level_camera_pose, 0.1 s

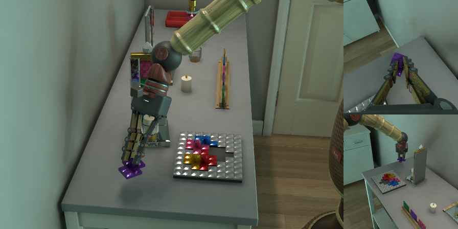R -100 774 1018, -32 82 -47, -83 0 55, 16. Base. Camera 871, 0 54 84, 100 0 0
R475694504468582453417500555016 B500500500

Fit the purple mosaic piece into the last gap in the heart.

R480692507459581457427500569000
